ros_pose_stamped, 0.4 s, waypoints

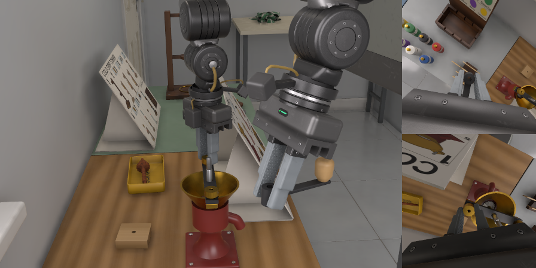R 461 -93 196, 0 0 -100, -38 93 0, 24. L 477 296 317, 35 7 -94, 19 -98 0, 23. Base. Camera 683 793 618, -21 -90 -38, -97 24 -3
right_pose: {position: {x: 0.4614, y: -0.0926, z: 0.1962}, orientation: {x: 0.192, y: -0.981, z: 0.000, w: 0.001}}
right_gripper: {position: 0.0244}
left_pose: {position: {x: 0.4771, y: 0.2962, z: 0.3168}, orientation: {x: -0.979, y: -0.095, z: -0.178, w: 0.016}}
left_gripper: {position: 0.0233}
base: {forward: 0.0000, left: 0.0000, turn_left: 0.000}

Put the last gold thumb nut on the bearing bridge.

right_pose: {position: {x: 0.4613, y: -0.0924, z: 0.1953}, orientation: {x: 0.194, y: -0.981, z: 0.000, w: 0.001}}
right_gripper: {position: 0.0344}
left_pose: {position: {x: 0.4774, y: 0.2960, z: 0.3169}, orientation: {x: -0.979, y: -0.095, z: -0.178, w: 0.016}}
left_gripper: {position: 0.0000}
